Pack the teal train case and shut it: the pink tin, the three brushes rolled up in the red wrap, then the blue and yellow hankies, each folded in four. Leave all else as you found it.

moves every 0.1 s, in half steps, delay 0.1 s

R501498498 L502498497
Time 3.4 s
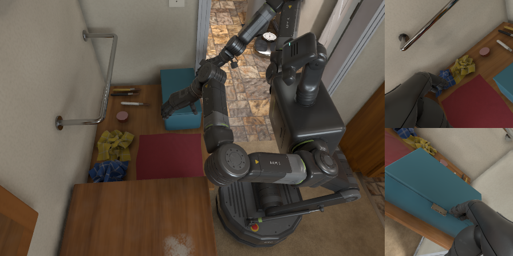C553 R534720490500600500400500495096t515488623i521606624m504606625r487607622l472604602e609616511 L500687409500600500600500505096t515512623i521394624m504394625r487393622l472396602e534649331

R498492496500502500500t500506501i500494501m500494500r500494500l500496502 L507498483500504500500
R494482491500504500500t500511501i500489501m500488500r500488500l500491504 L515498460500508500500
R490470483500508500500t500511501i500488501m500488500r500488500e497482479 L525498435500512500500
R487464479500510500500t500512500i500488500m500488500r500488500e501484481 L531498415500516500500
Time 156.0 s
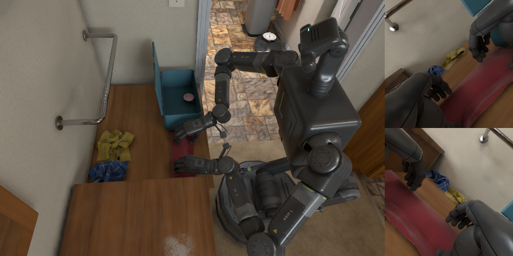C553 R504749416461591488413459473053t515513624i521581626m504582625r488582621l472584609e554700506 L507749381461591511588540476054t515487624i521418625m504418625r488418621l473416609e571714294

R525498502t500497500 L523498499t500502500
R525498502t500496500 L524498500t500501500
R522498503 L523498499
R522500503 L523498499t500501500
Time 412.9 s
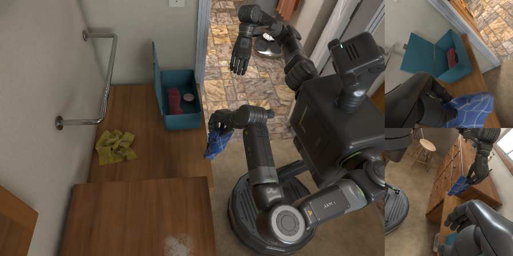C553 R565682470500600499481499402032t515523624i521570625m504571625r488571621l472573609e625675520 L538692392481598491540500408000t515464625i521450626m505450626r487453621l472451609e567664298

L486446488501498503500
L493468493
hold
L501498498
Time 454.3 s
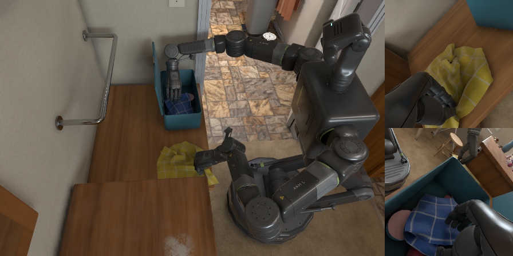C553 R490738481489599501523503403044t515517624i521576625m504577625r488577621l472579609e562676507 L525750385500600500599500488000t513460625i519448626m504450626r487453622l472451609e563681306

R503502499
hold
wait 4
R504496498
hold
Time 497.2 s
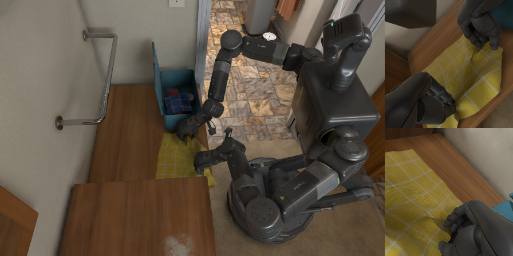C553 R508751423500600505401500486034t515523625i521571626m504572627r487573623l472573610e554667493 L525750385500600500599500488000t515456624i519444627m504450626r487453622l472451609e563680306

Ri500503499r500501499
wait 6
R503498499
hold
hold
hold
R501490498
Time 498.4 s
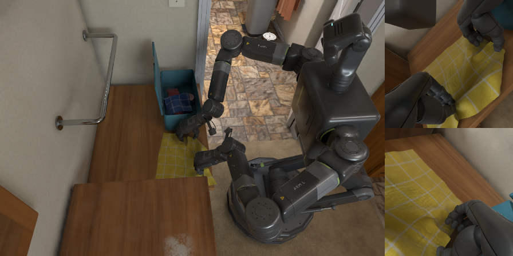C553 R509751423500600505401500486043t515518624i521576625m504576625r487576622l472577609e554667493 L525750385500600500599500488000t515456624i519444627m504450626r487453622l472451609e563680306

R498480499499502502500
R497474498
R497474498
R493476496
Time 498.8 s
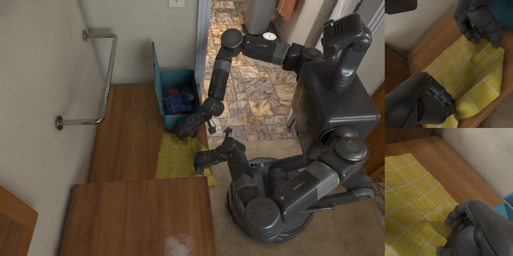C553 R508748423499600504401500487043t515518624i521576625m504576625r487576622l472577609e554666493 L525750385500600500599500488000t515456624i519444627m504450626r487453622l472451609e563680306

R491478496e497482493
R489480495
R490484493
R493490496
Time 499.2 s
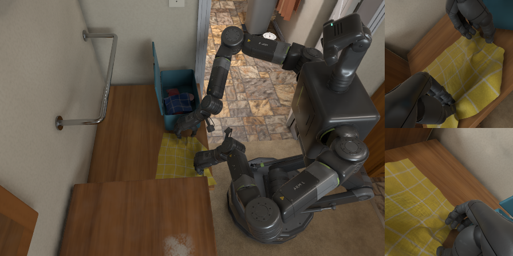C553 R506744422499600504401500487043t515518624i521576625m504576625r487576622l472577609e554663492 L525750385500600500599500488000t515456624i519444627m504450626r487453622l472451609e563680306

hold
hold
hold
R501506498498504499500
R503516495498508499500
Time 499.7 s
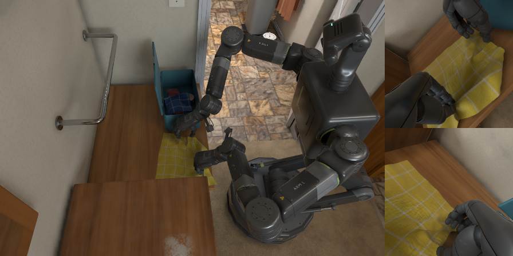C553 R505743421499600504401500487043t515518624i521576625m504576625r487576622l472577609e554662492 L525750385500600500599500488000t515456624i519444627m504450626r487453622l472451609e563680306

R502522494498508499500
R502522494497508501500
R501522498
R503520499
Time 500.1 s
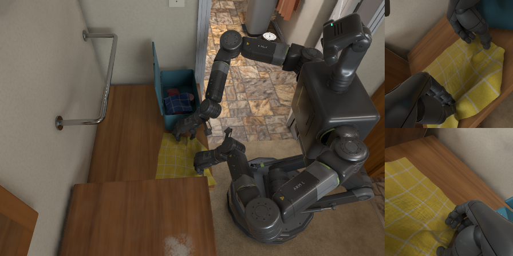C553 R505748420500600502400500493043t515518624i521576625m504576625r487576622l472577609e553666490 L525750385500600500599500488000t515456624i519444627m504450626r487453622l472451609e563680306

R503516499
R501512498
hold
R502502501
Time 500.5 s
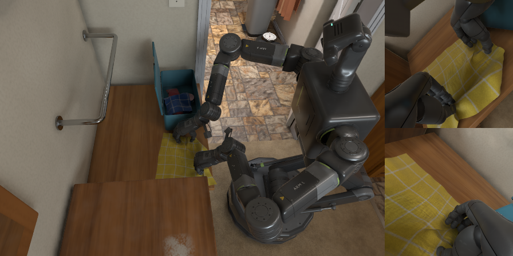C553 R505752420500600502400500493043t515518624i521576625m504576625r487576622l472577609e553669489 L525750385500600500599500488000t515456624i519444627m504450626r487453622l472451609e563680306

hold
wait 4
R502502501
R502504501
R502506501
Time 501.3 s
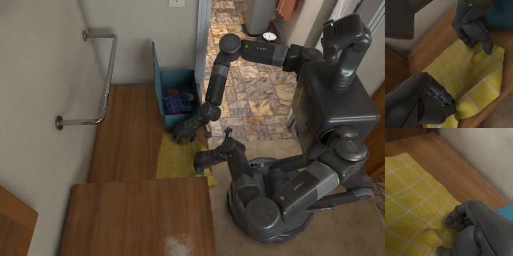C553 R505753420500600502400500493043t515518624i521576625m504576625r487576622l472577609e553669489 L525750385500600500599500488000t515456624i519444627m504450626r487453622l472451609e563680306

R502504501
R502506501t500501500
hold
R503504499
Rm499500500
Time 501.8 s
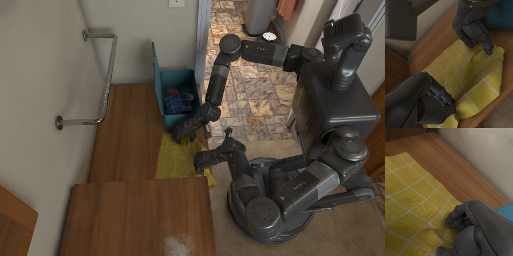C553 R505753420500600502400500493043t515517624i521575625m504576625r487576622l472577609e553670489 L525750385500600500599500488000t515456624i519444627m504450626r487453622l472451609e563680306

Rt501502500i500500501
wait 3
Ri501501500m501500500
R503506502500500500500
R503504502
hold
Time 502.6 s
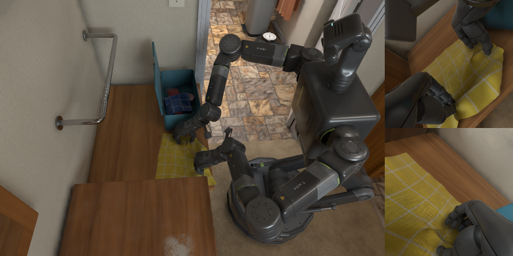C553 R505753420499600502400499493041t515519624i521575626m504575625r487576622l472577609e553670489 L525750385500600500599500488000t515456624i519444627m504450626r487453622l472451609e563680306

R503504502499500502500i500501500
hold
R503504502500500500500
R502504501
Rt500499500
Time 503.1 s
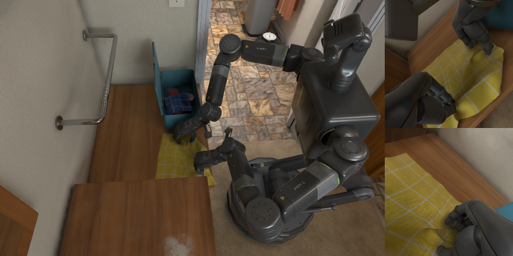C553 R505753420499600501400499493041t515519624i521576626m504575625r487576622l472577609e553670489 L525750385500600500599500488000t515456624i519444627m504450626r487453622l472451609e563680306

hold
hold
Rt500504500i500495500m500495500r500495500l500496500
hold
R503504502501500498500i500494500m500495500r500495500l500496500
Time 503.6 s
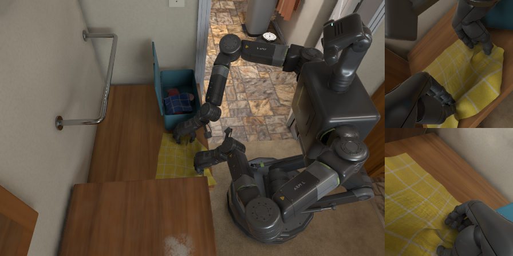C553 R505753420499600501400499493039t515519624i521574626m504573625r487573622l472575609e553670489 L525750385500600500599500488000t515456624i519444627m504450626r487453622l472451609e563680306

R503506502t500504500i500494500m500495500r500495500l501495500
Rt500504500i500494500m500495500r500495500l501495500
R504504501t500504500i500494500m500495500r500495500l500495500
Rt500504500i500494500m500495500r500494500l500495500
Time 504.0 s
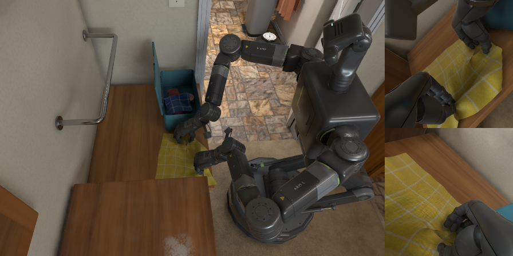C553 R505753420499600502400499493029t515524624i521568626m504567625r487567622l473570610e553670489 L525750385500600500599500488000t515456624i519444627m504450626r487453622l472451609e563680306

R504506501t500504500i500494500m500495500r500495500l500495500
Rt500504500i500494500m500495500r500494500l500494500
Rt500504500i500493500m500495500r500494500l500494500
Rt500505500i500493500m500495500r500494500l500494500
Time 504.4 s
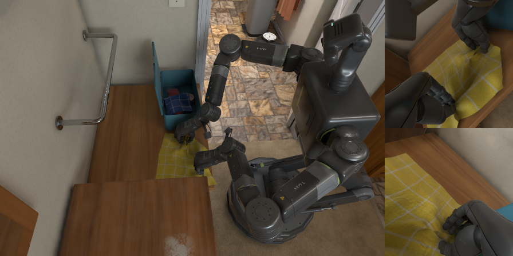C553 R505753420499600502400499493018t515528624i521562626m504561626r487560622l472563610e553670489 L525750385500600500599500488000t515456624i519444627m504450626r487453622l472451609e563680306

Rt500505500i500493500m500495500r500494500l500494500
R506506502t499505500i500493499m500494500r500494500l500494500
Rt499505500i500492499m500494500r500494500l500494500
Rt499505500i500493499m500494500r500494500l500494500
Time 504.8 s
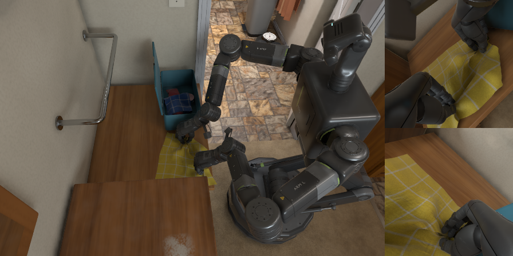C553 R505753420499600502400499493006t515533625i521554626m504555626r487553622l472556610e553670489 L525750385500600500599500488000t515456624i519444627m504450626r487453622l472451609e563680306

R503504502t500506500i500494499m500494500r500495500l500494500
R503504502500500500500t500507499m500494499
Rm500497498
R503506502t501517494i498491496m500495497
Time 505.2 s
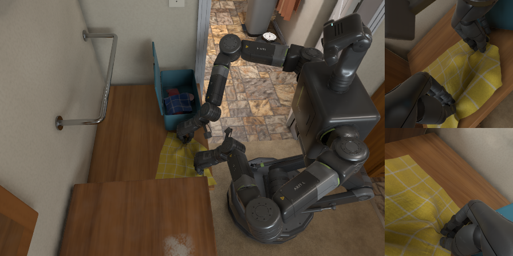C553 R505752420499600502400499493000t515535625i522550626m504550627r487547622l472549610e553670489 L525750385500600500599500488000t515456624i519444627m504450626r487453622l472451609e563680306

Rt502526490i498486494m500492496
Rt503528488i498484493m501492496
Rm501492496
Rt503528488m501492496
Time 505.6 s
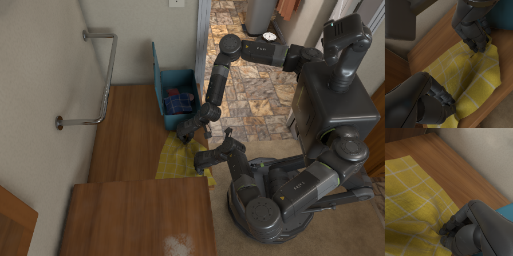C553 R505753420499600502400499493000t514538625i523548625m504549626r487547622l472549610e553670489 L525750385500600500599500488000t515456624i519444627m504450626r487453622l472451609e563680306

Rt504527488
Ri499484493
hold
hold
hold
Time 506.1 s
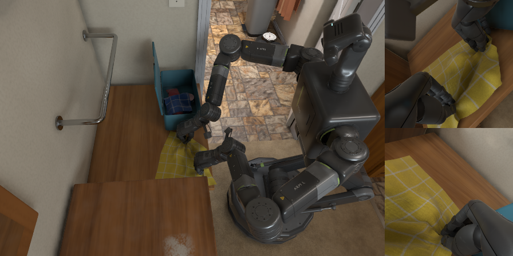C553 R505753420499600502400499493000t514538625i521549625m503549625r487547622l472549610e553670489 L525750385500600500599500488000t515456624i519444627m504450626r487453622l472451609e563680306

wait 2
Lt502477490i501519493m500508496r500499500l500499500
Lt501490495i502507497m500500498r500493501l499494501
Lt499507499i501497498m500490499r500488501l499489501
Lt499514500i498496497m501488499r500485500l500487500
Lt499517501i498490498m501486500
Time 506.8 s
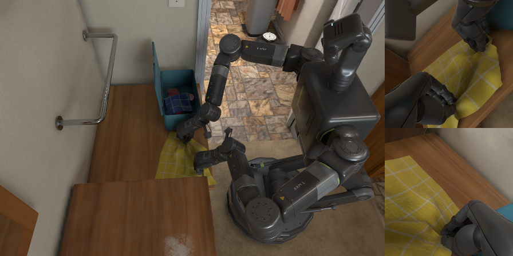C553 R505753420499600502400499493000t514538625i522549625m503549625r487547622l472549610e553670489 L525750385500600500599500488000t516456623i522444627m504448625r487447622l472445610e563680306

Lt500511501i499492500m500492501r500493499l501494499
Lt500504501i500495501l500495500
hold
Lt500499500m500501500l500498500
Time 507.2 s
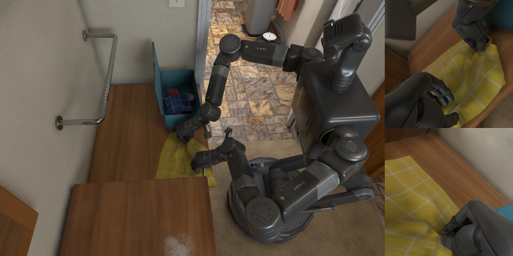C553 R505753420499600502400499493000t514538625i522549625m503549625r487547622l472549610e553670489 L525750385500600500599500488022t515472624i521435625m504435625r487436621l472435609e563680306

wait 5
L502498501
L502498504
hold
L502498501
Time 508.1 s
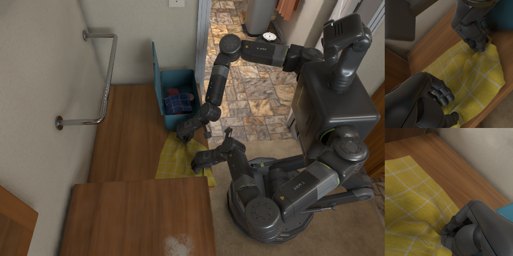C553 R505753420499600502400499493000t514538625i522549625m503549625r487547622l472549610e553670489 L525750385500600500599500488020t515471624i521435625m504436625r487435621l472433609e563681307

hold
hold
R503502502 L502484501t500502500i500498500m500498500r500497500l500498500
R503498502499498502500 L502472501t500508500i500493500m500492500r500492500l500492500
R503494502497498505500 L500460500t500511500i500490500m500489500r500489500l500489500
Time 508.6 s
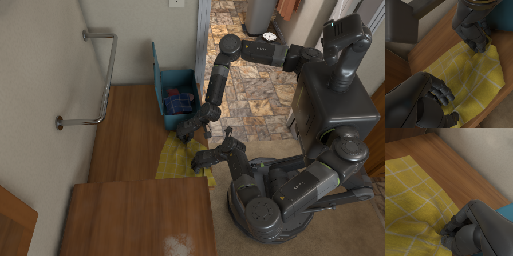C553 R505753420499600502400499493000t514538625i522549625m503549625r487547622l472549610e553670489 L525748385500600500599500488022t515472624i521434625m504435625r487434621l472432609e563680306

R504490501498498506500 L501458498
R504486501498498506500 L501458498
R504488501499498509500 L503464499
R505492503497498515500 L494470498e498476499
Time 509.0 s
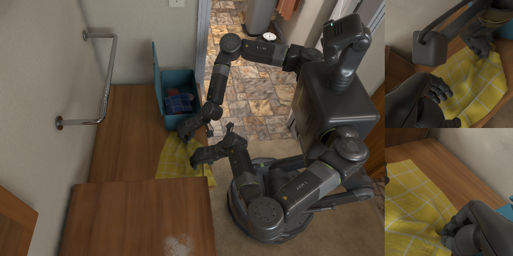C553 R505751420495600500400495491000t514538625i522549625m503549626r487547622l472549610e553670491 L525741385500600500599500488041t515481624i521425625m504425625r487424621l472422609e563676305

R507494504495498521500 L486474495499498497500
R507494507496496527500 L475478490500494493500
R508496506497496529500 L469482486498492492500
R509496504497496529500e507522512 L464486482497492493500
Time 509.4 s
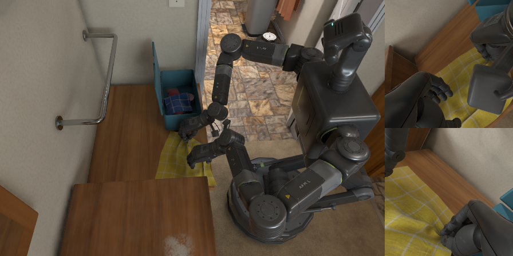C553 R506750421479598498403479489000t514538625i522548625m503549626r487547622l472549610e555672494 L522736384504600500599496491042t515482624i521425625m504425625r487424621l472422609e563672305

R508498503497498522500 L465492484499494494500
R506498502497498515500 L465502484500494500500
R503498502499500509500 L466512482499496504500
R503498502 L467526480498496506500
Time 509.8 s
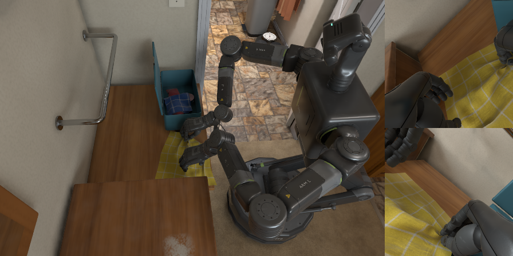C553 R506749421466594495407465488000t514537625i522548625m503549625r487547622l472549610e556676496 L514735380506600499600494495042t515482624i521425625m504425625r487424621l472422609e562671305

R504498501501500503500 L467532480497496508500
R504498501501500503500 L472532484497498508500
L479526488497498508500e499510504
R502498501499500502500 L490512493
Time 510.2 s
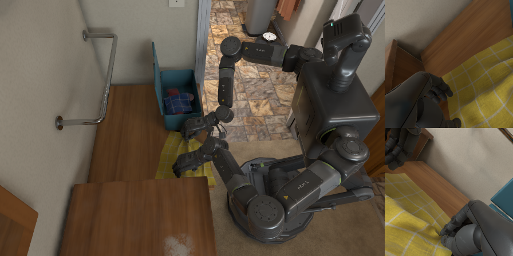C553 R506749421464593496408463488000t514537625i522548625m503549626r487547622l472549610e556677496 L507742376501600498600499497042t515482624i521425625m504425625r487424621l472422609e563674305

hold
hold
hold
R502498501 L500498500
L500504500
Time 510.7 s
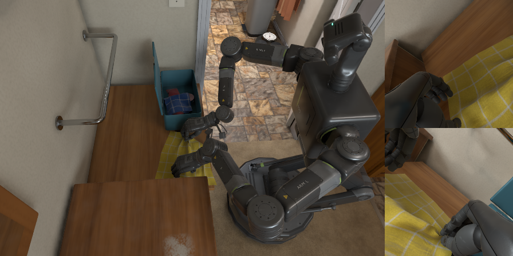C553 R507749421463593495408463488000t514537625i522548625m503549625r487547622l472549610e557677497 L506743376500600497600500498042t515482624i521425625m504425625r487424621l472422609e563675306

L502512501500502500500
L504520501
L503522499
L501522498
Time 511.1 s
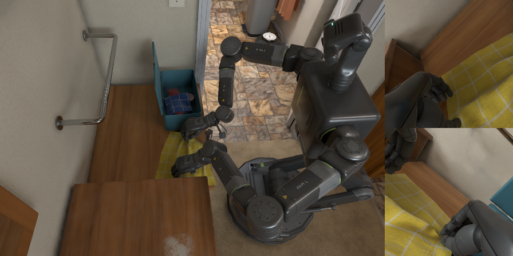C553 R507749421463593495408463488000t514537625i522548625m503549625r487547622l472549610e557677497 L506746375500600497600500497042t515482624i521425625m504425625r487424621l472422609e563676306

L503522499
L502518501
L502514501502502501500
L502510501
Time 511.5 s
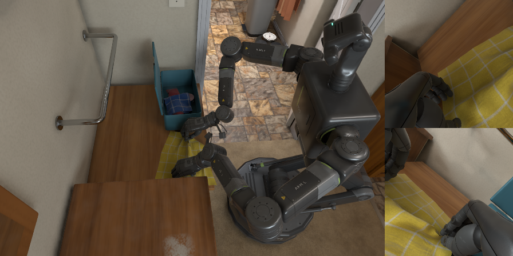C553 R507749421463593495408463488000t514537625i522548625m503549626r487547622l472549610e557677497 L506751375500600497600500497042t515482624i521425625m504425625r487424621l472422609e563679306

hold
hold
hold
L501498498
L501502498
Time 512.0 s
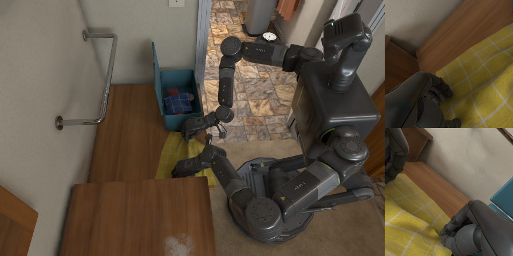C553 R507749421463593495408463488000t514537625i522548625m503549626r487547622l472549610e557677497 L506752375500600498600500496042t515482624i521425625m504425625r487424621l472422609e563680306

L502504501
L502504501
L502504501
L503506499
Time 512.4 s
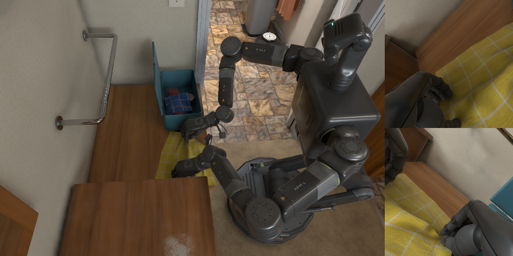C553 R507749421463593495408463488000t514537625i522548625m503549625r487547622l472549610e557677497 L506753375499600498600501496042t515482624i521425625m504425625r487424621l472422609e563680306

hold
Li500499500
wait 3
Lt500497500i500502500m500503500r500502500l500503500
Lt500495500i500504500m500505500r500505500l500505500
L503504499498500499500l500505500
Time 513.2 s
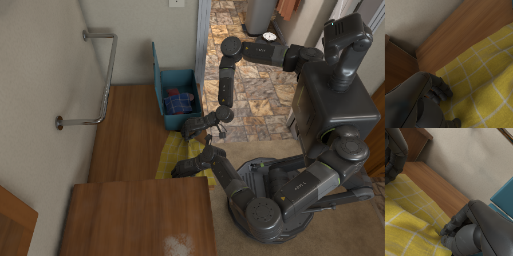C553 R507749421463593495408463488000t514537625i522548625m503549625r487547622l472549610e557677497 L506753375499600498600501496042t515482624i521425625m504425625r487424621l472423609e563681306

Li500504500m500505500r500505500l500505500
Lt500495500i500504500m500505500r500504500l500505500
Li500504500m500505500r500504500l500505500
Lt500495500i500504500m500505500r500504500l500505500
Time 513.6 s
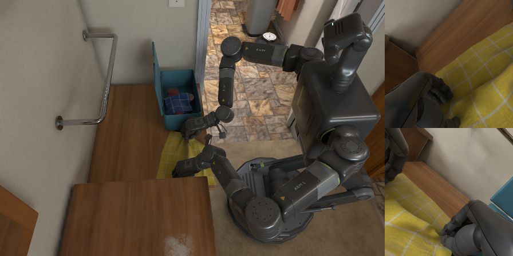C553 R507749421463593495408463488000t514537625i522548625m503549625r487547622l472549610e557677497 L506753375500600498600500496033t515479624i521429625m504432625r487430621l472429609e563680307

Lt500494500i500504500m500505500r500504500l500505500
Li500504500m500505500r500504500l500505500
Lt501493500i500504500m500505500r500504500l500505500
Lt501493499i500505500m500505500r500504500l500505500
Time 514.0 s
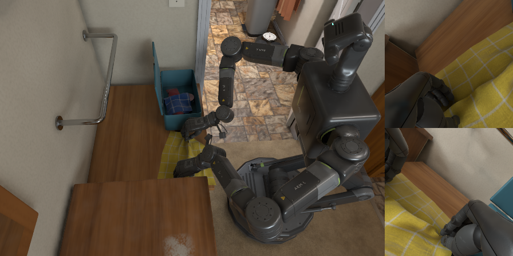C553 R507749421463593495408463488000t514537625i522548625m503549625r487547622l472549610e557677497 L506753376500600498600500496025t514476625i521434625m504438625r487435621l472436609e563680306

Lt501492499m500505500r500504500l500505500
Lt501492499i500505500m500505500r500504500l501505500
Lt500494500i500505500m500505500r500505500l501505500
Lt500496500m500505500r500505500l500505500
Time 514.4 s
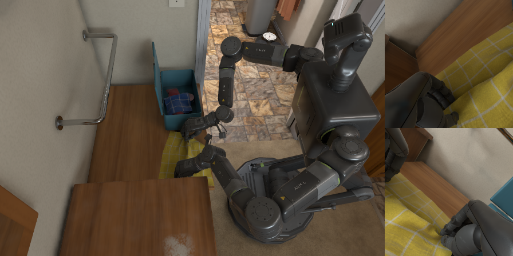C553 R506749421463593495408463488000t514537625i522548625m503549625r487547622l472549610e557677497 L506753375500600498600500496013t515470624i521439625m504444625r487440621l472442609e563680307

Lt500496500i500505500m500505500r500505500l500505500
Lt500495500i500505500m500506500r500505500l500505500
L503504499t500494500i500506500m500506500r500505500l500505500
Lt500493500i500506500r500505500
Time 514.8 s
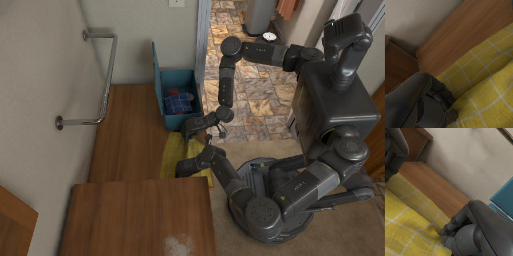C553 R507749421463593495408463488000t514537625i522548625m503549625r487547622l472549610e557677497 L506753375499600498600500496005t515466625i521444626m504449626r487446621l472448609e563680306

Lt500495499i500507499m500503499r500505500
Lt500496499i500508498m500502499
Lt501484495i499509496m501505497
L504506498t502475491i498512495m501507496
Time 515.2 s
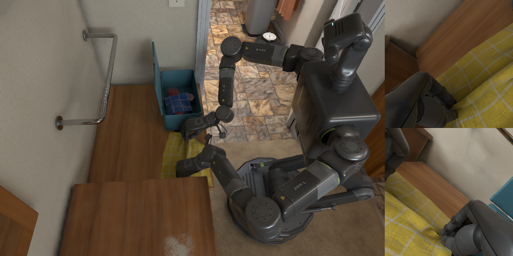C553 R507749422463593495408463488000t514537625i522548625m503549626r487547622l472549610e557677497 L506753376500600498600500496002t515467626i522447626m504451626r487452622l472451609e563680307

Lt504467487i498515493m501509495
hold
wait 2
R500494500 L502500497500498500500
R500490500500502500500 L502492497
